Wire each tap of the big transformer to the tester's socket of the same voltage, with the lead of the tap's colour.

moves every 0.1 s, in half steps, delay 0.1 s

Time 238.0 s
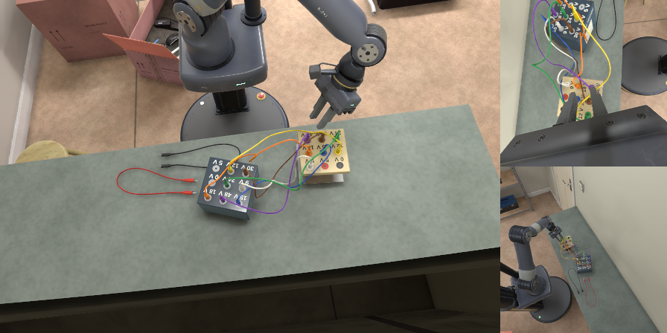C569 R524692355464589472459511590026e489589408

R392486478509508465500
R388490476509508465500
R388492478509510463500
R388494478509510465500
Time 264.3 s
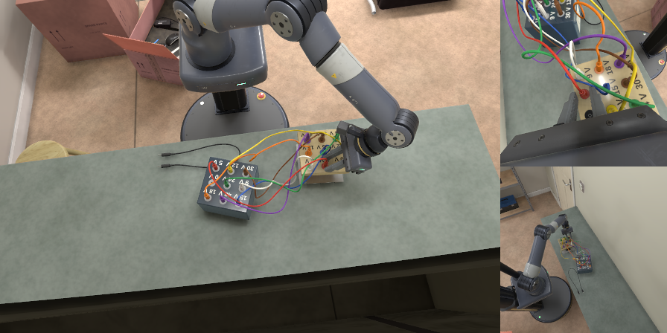C569 R536714334443582498497501600026e512625382

R504490502500498500500
R512472503497494497500
R516452504497484497500
R513436505499468497500
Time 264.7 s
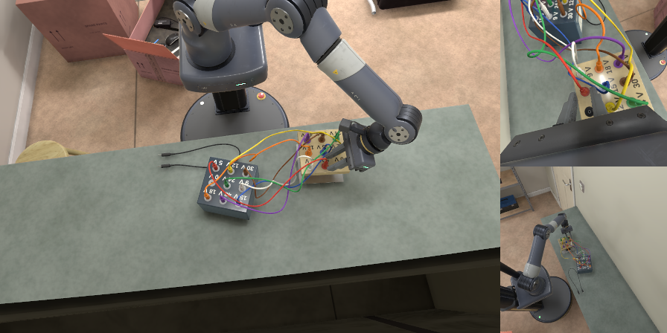C569 R538711334444583494493502600026e512624383

R495434507504458502500
R463438510509454508500
R437450510515454515500
R424460509516454520500
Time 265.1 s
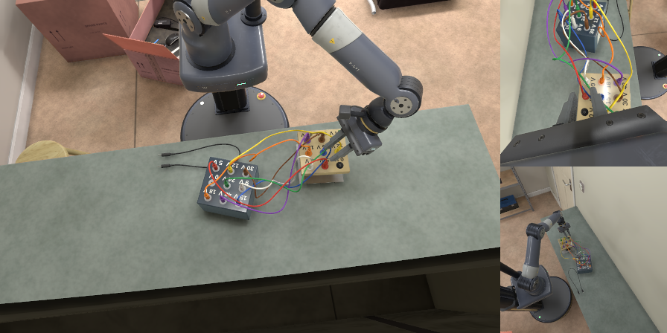C569 R534697336445581481462496592026e508612391

R421470512517456520500
R421478512521458522500
R419484511522458525500
R417488511522458525500
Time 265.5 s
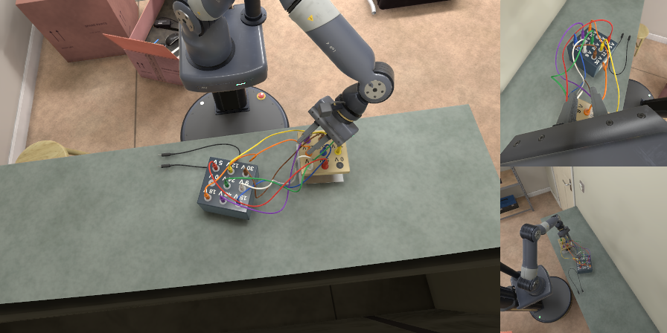C569 R516692338440576473436475573026e498600396

R417490511522460525500
R417490511524462525500
R417492511527462524500
R417494511527464524500
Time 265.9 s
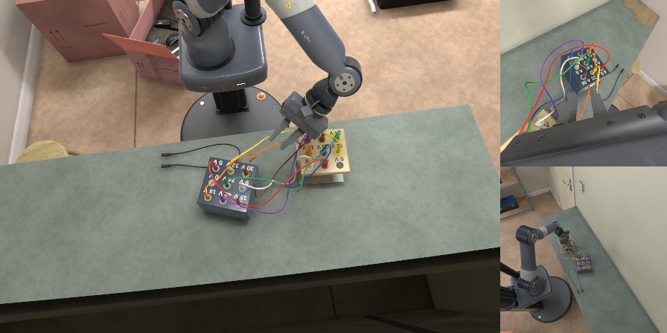C569 R499690340436569467425451544026e490593400

R415494510528464525500
R415494510528464525500
R414496509530466526500
R413500511531468524500
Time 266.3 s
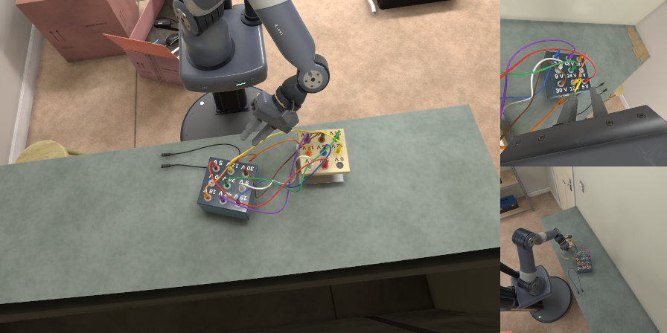C569 R480689342433565464428431510026e482588402

R414502509534468523500
R411504510536468524500
R411510510536470524500
R415516510537474525500
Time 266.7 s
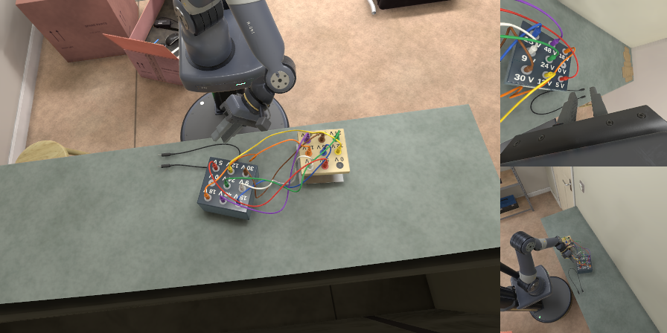C569 R461690344430562464444421474026e474585404

R421520508538474523500
R423526507539474521500
R425534507542476520500
R434540507542478518500
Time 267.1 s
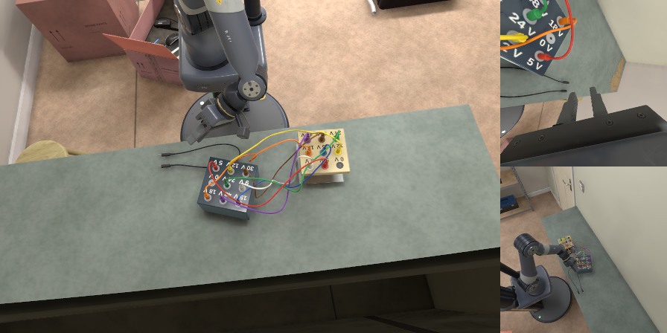C569 R444695346427560468465427442026e469585400

R441546505543476516500
R447550506544476514500
R453554504545474512500
R458558502545474511500
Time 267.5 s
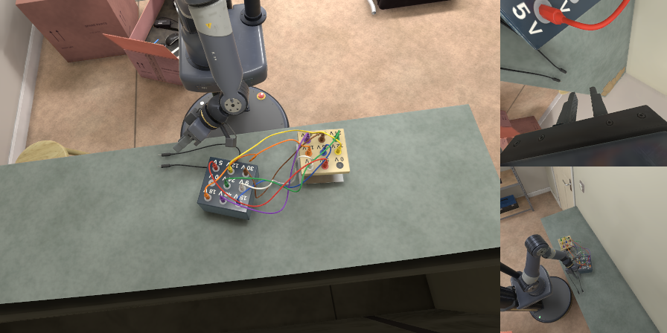C569 R431706347425561475486448416026e466590389

R460560502544474508500
R462562503543474505500
R464562504542474505500
R466562503538476503500
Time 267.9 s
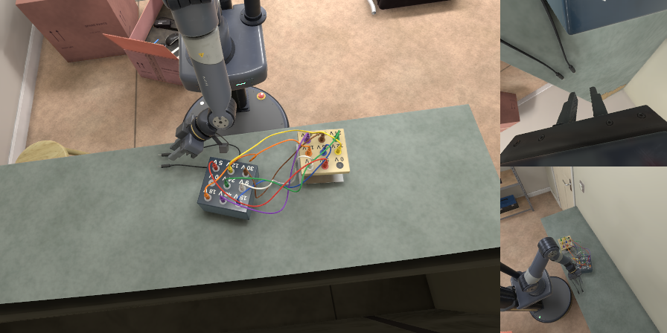C569 R423719347426564481507480402026e463598376

R475556502530482502500
R487546501517492501500
R496530500508498501500
R499512502
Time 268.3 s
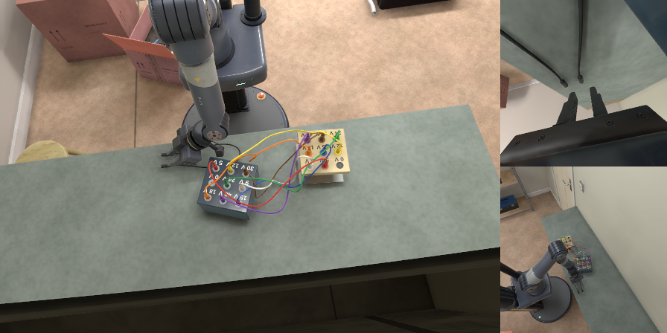C569 R418731347427566486517499402026e460608366

hold
hold
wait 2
R485510500500506500500
R470522498499514497500
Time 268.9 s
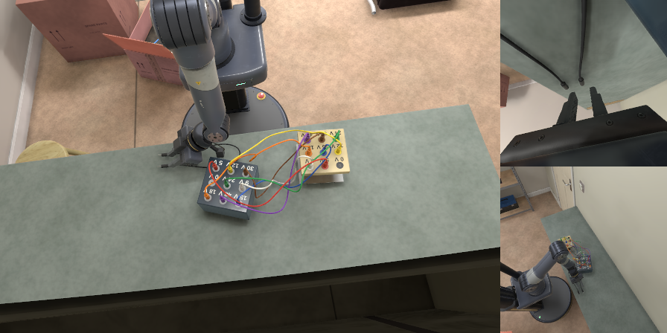C569 R418731347426566487518500402026e460609365

R467530497499516497500
R472532499500512500500
R487528501500506500500
R496520500
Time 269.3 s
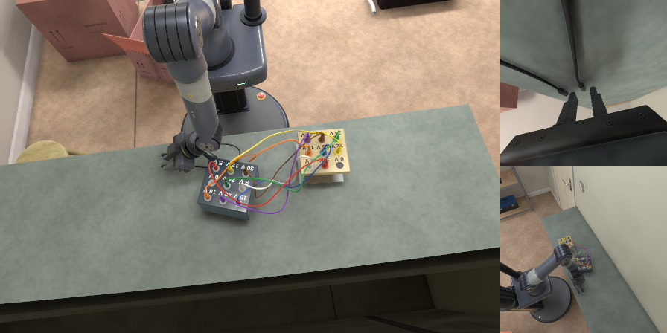C569 R412738346426567494508499400026e455615360

R499510502
hold
R499502502500500500474
hold
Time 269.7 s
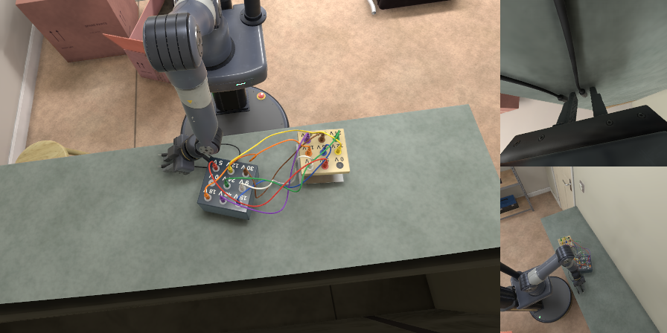C569 R412740346426567495507499400026e455618358

hold
hold
hold
hold
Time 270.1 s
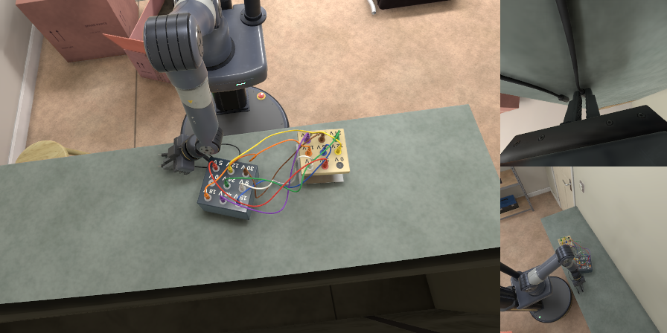C569 R412740346426567495507500400010e455618358

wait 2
R500482500498502499500
R503462499499504497500
R514448493506512492500
R526442485512518481500
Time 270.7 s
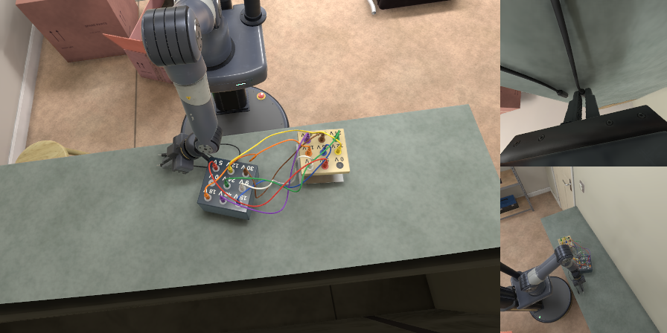C569 R412736346426567495505499400010e455614361

R534450482516520468500
R533464484515520459500
R530472485513516453500
R527474488508510449500
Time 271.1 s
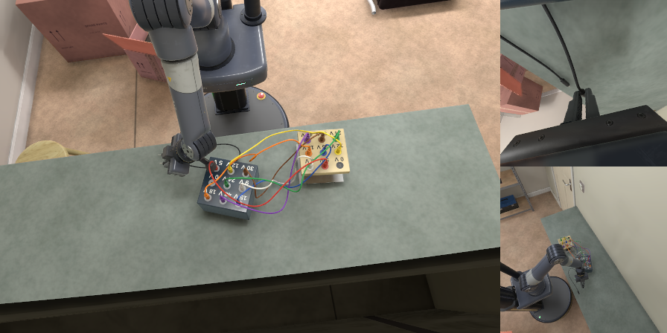C569 R419726343443581513492510401010e451603370

R524478489505506448500
R523480488502504449500
R522480490500500450500
R521480492496498448500
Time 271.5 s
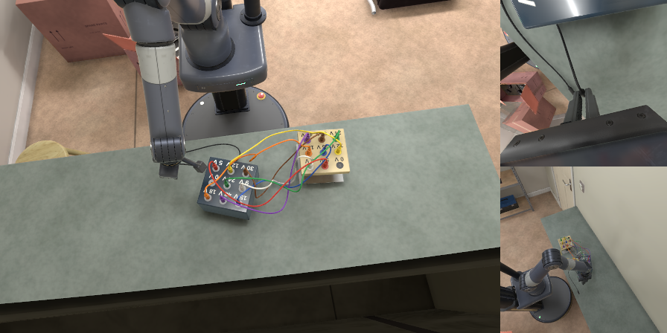C569 R425721340478596520492518402010e443597377

R520482489493496449500
R518480488491494449500
R517480490488494451500
R519478491484492450500
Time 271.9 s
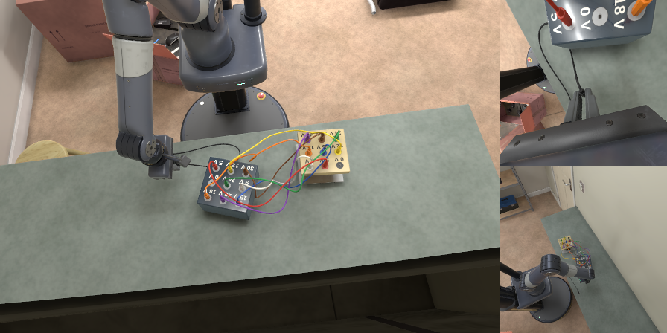C569 R430718337514598516501516401009e435596380

R522478490484492452500
R520476489482490451500
R524478489478490454500
R530476487476490455500
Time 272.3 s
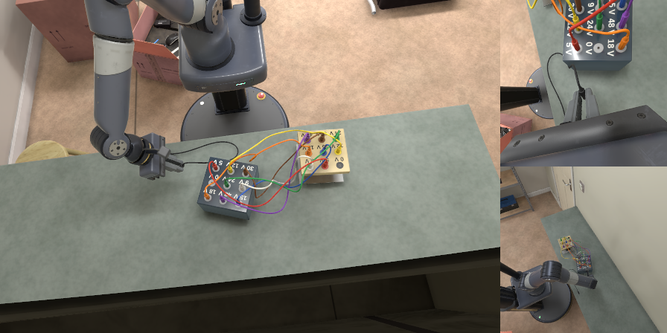C569 R434713335548587506511501401010e427598381

R538464481474488459500
R547454476477486468500
R561440469489482489500
R569440466507482509500
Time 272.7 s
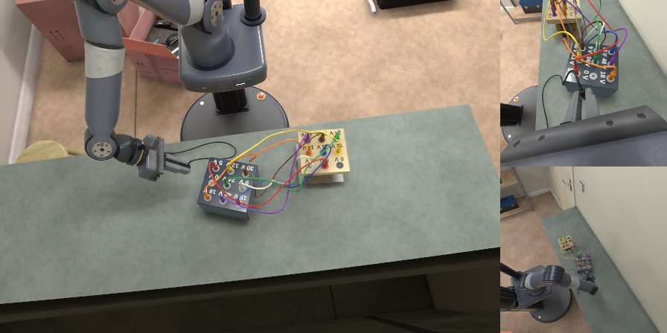C569 R442706330572570497517479404010e423600380

R557478472521484518500
R535522484527490514500
R517542492523496508500
R504536500514500502500
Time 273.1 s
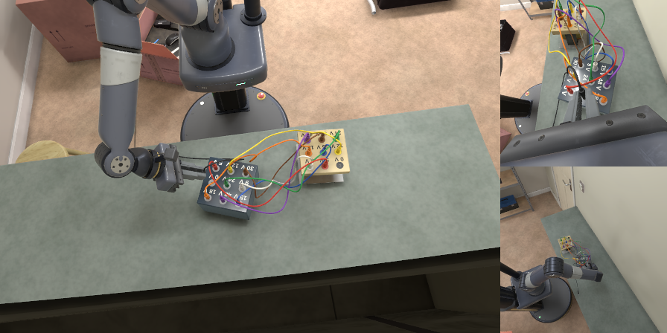C569 R454701324565575514529493405010e433600375

R498520504
R498506504502500501500
hold
hold
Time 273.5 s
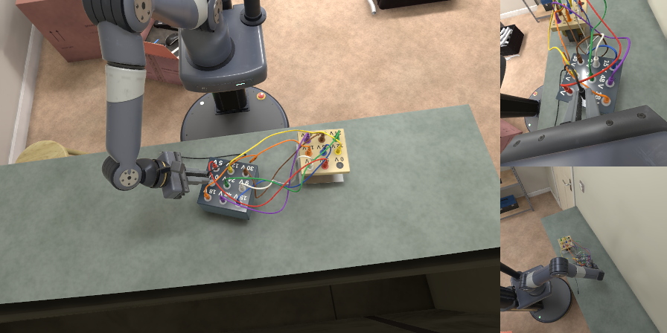C569 R455706324564574519529499404010e433604371

hold
R502508501
R502518501503502499500
R504522502
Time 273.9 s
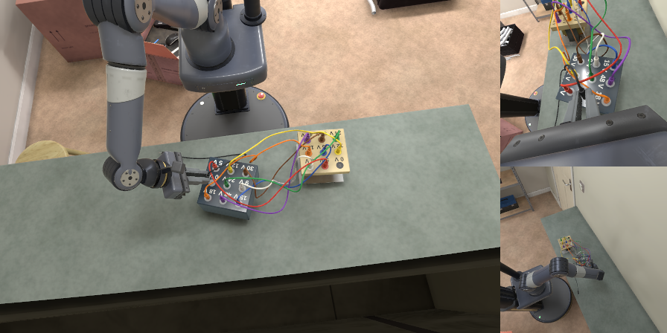C569 R455707324564575519530500404010e433605370

R502520501
R501516503500502500500
R501512503
R501510503
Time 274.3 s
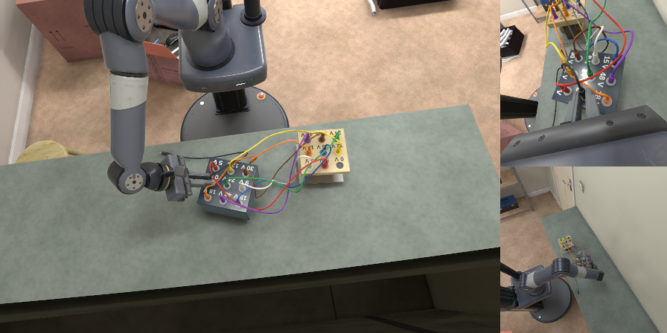C569 R455711324564574520528501404010e432607368

R501514503
hold
hold
R501504503
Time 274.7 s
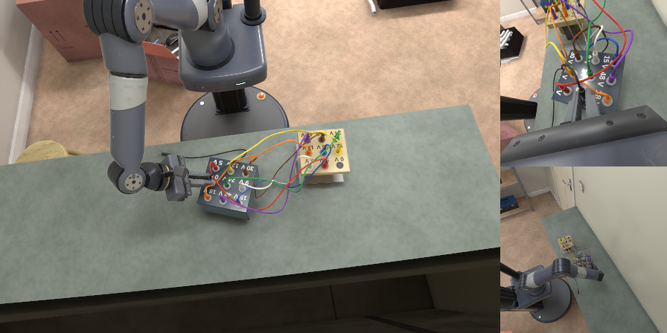C569 R455712324565573519528500404010e432608368

R501496503
R501492503502500496500
R501490503502500490500
R499494502504500486500
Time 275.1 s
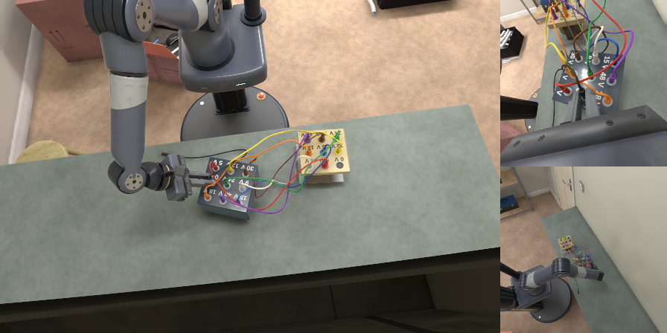C569 R456711324566573520528501404010e432607368

R499498502504500484500
R502500501504500484500
R501500503504500484500
R501498503504500484500
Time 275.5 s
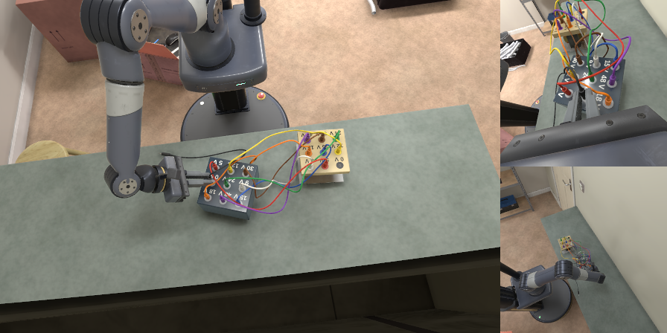C569 R456710324573565522528501404010e429611366

R499498502504500484500
R499500502504500486500
R501500503503500488500
hold
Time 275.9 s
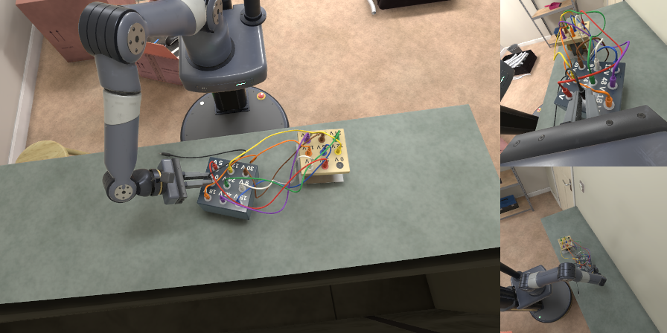C569 R456711324580555524528501404010e426616363

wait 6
R501500503
hold
hold
hold
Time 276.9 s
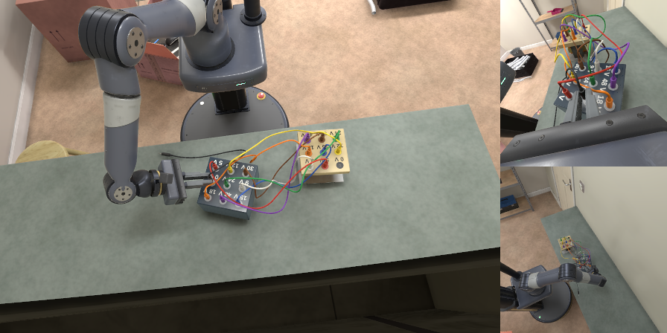C569 R456711324581553524528501404010e426617363

R501506503
R501512503
R499512502
R499512502
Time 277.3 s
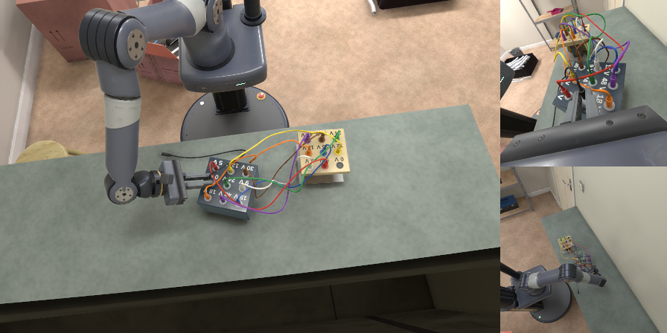C569 R456712324582553524528500404010e426617362

R501510503
hold
hold
hold
R501512503
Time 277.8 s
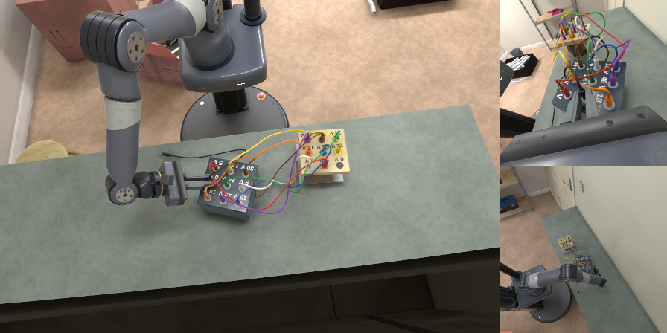C569 R456713324582552524528500404010e425619361

R501518503
R501522503
R501526503
hold
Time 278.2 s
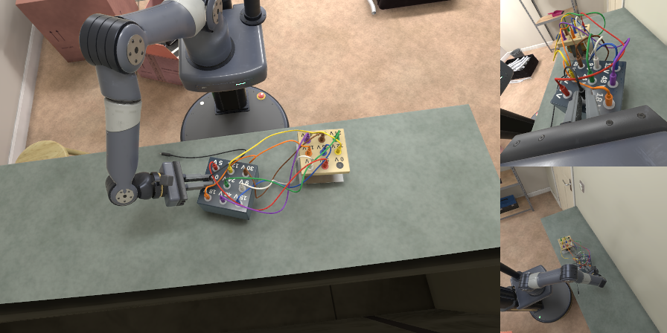C569 R456714324583551524528500404010e425620361

R503522503
hold
hold
R503522503
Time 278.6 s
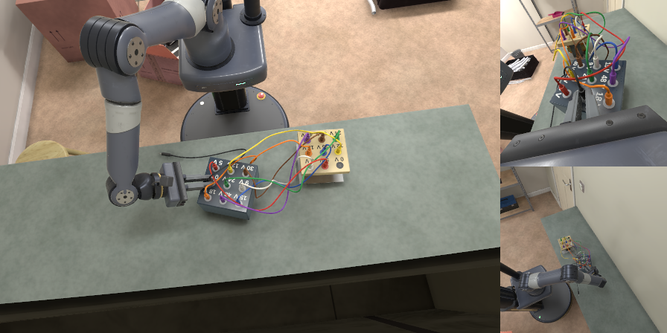C569 R456714324583550524528500404010e424621360

R503524503
R503526503
hold
R503524503
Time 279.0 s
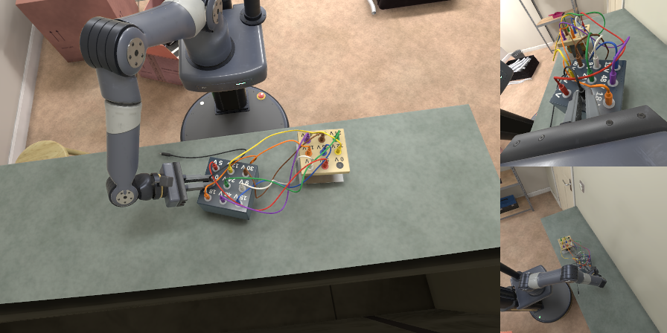C569 R456714324583550524528500404010e424621360

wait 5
R503512503
R503500503
R503498503
hold
hold
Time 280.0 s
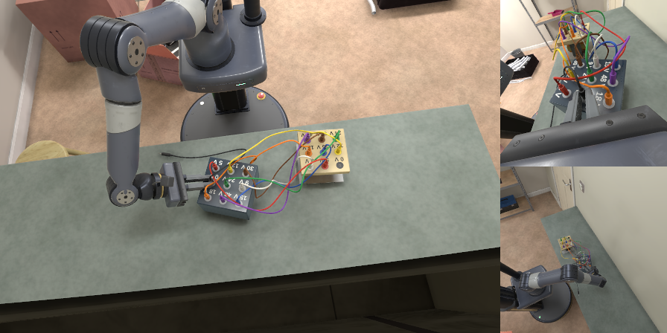C569 R456714324582551525528501404010e425620361

R501498503498500504516
hold
hold
hold
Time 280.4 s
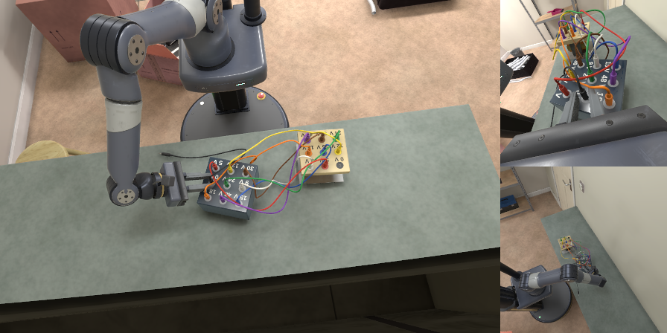C569 R456714324582552524528501404025e425619361

R501500503500500500500
hold
R494492499499500502500
R480480496
R466468494499502513500
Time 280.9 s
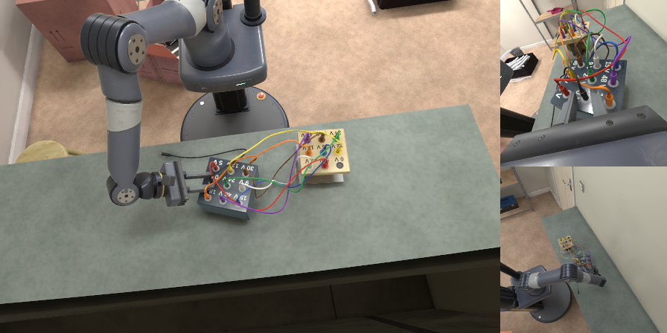C569 R456714324581553524528501404026e425619361

R453458493497504527500
R452452501494504539500
R454452515494504545500
R456456531494506550503
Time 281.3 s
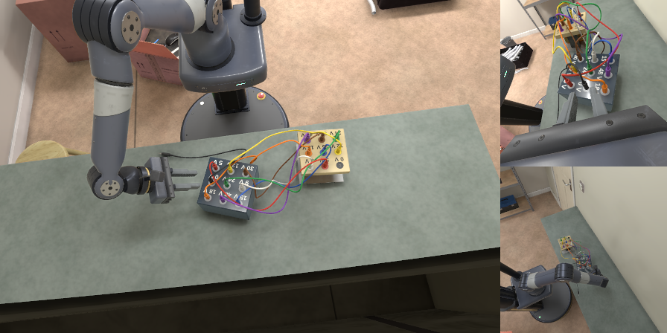C569 R447705323571567521525504403026e426609368

R459466546494506550500
R458476552493506551500
R459484556494504550500
R459492556494504550500
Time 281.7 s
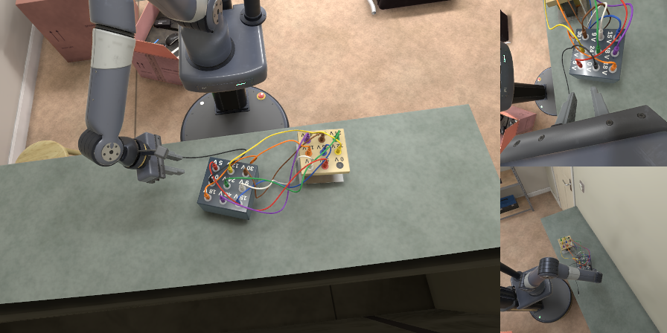C569 R437698331541590515519507402029e434593385

R459500556494506550500
R459512554494506550500
R463524552496506550500
R468536545496506550500
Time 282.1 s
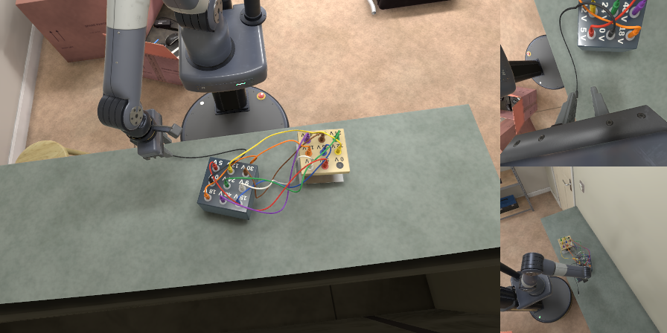C569 R428699344506599509512508401029e441584399

R474548537494506550500
R479554528494506550500
R485560524496506550500
R488564519494506550500
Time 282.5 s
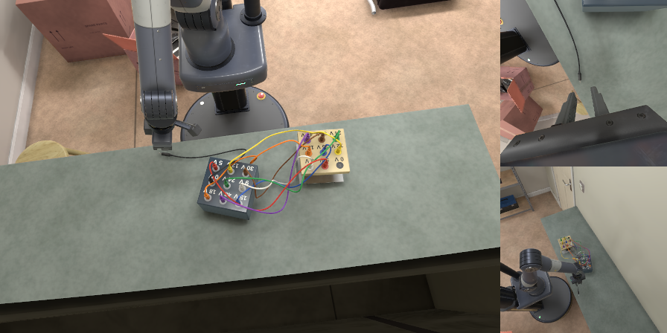C569 R422708352469595506504507400029e446585397

R489564517494506550500
R489562515493504547500
R493562512493504543500
R494554508494504530500
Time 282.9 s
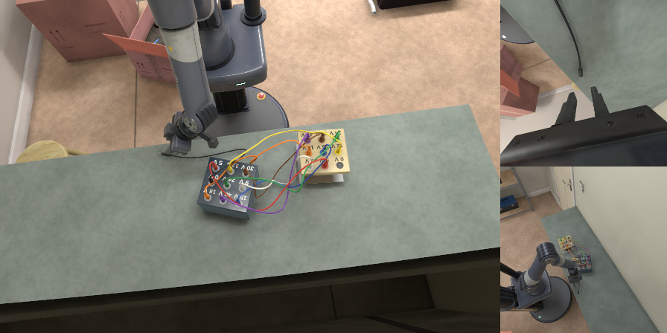C569 R420722356436577504498504400029e455597377

R495544507497502516500
R496528505
R499512502
hold
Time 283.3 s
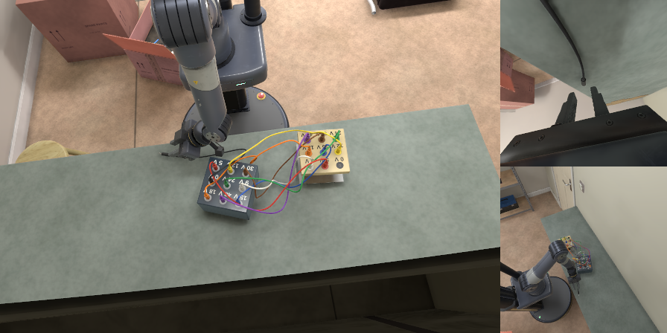C569 R419732357426567503497501400029e461609365

hold
hold
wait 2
R482508501497502501500
R465518500497504501500
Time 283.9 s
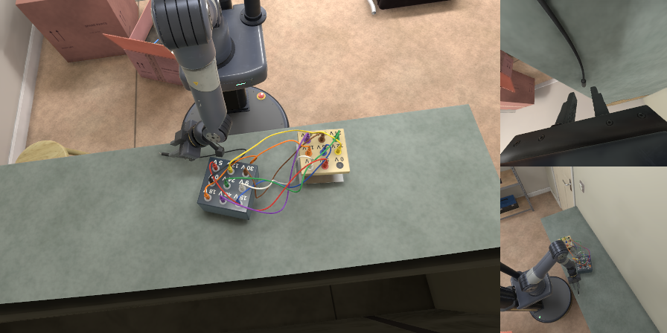C569 R419732357426567503497501400029e461610365

R461528501497504501500
R469530502497504501500
R482528501
R493520501
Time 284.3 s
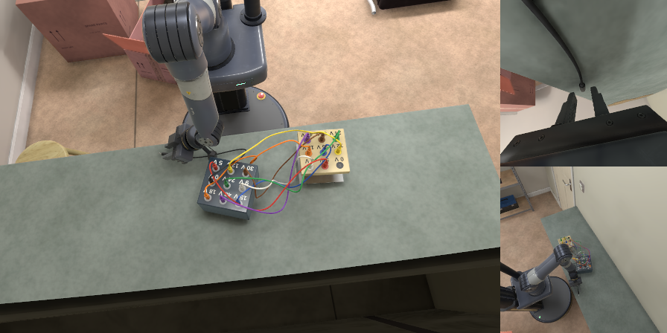C569 R412738356425566504494499400029e455615360

R499510502
hold
R500502500500500500471
hold
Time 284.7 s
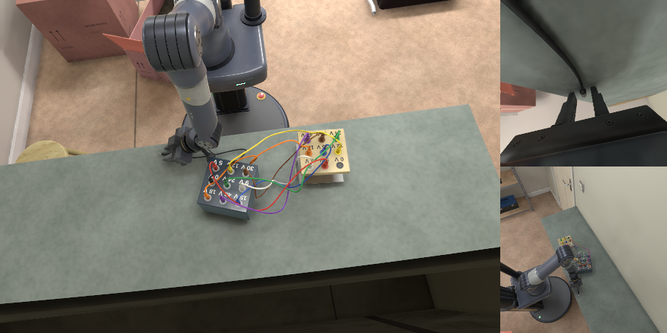C569 R411740356425566504493499400029e454618358

hold
hold
R499502497
hold
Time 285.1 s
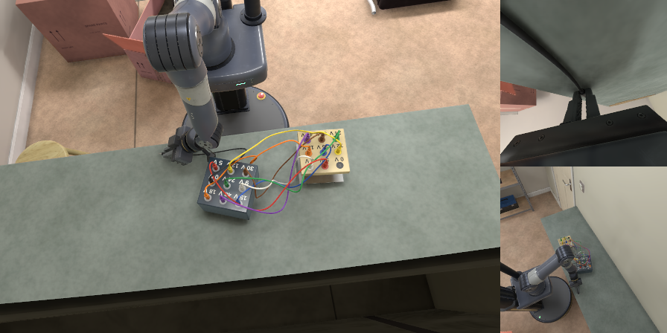C569 R411740357425566505493499400010e455618358

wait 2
R499482497499500497500
R502458496496504498500
R504430500489516495500
R510410498481526494500
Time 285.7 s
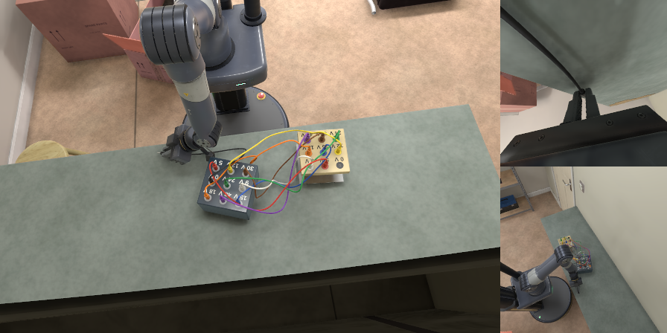C569 R411736356426567505492498400010e454613361

R514396497473534491500
R519388497470540489500
R519386497470542489500
R520388493472542490500
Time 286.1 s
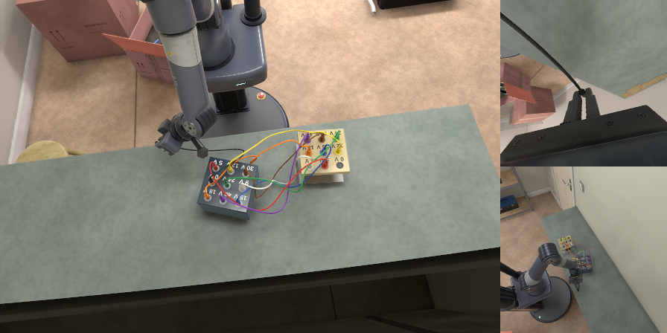C569 R414714356432573509467481407010e453593381

R525390491472542490500
R532390492470542489500
R537396490470540489500
R541396485470542489500
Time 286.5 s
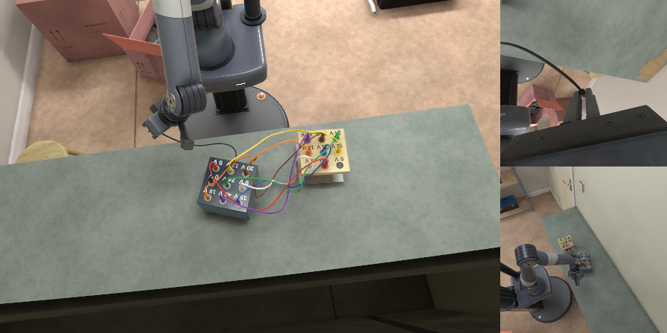C569 R420690354442581512439466429010e452581404

R546400483472542490500
R552404481472540490500
R557404479470542489500
R560408477470542489500
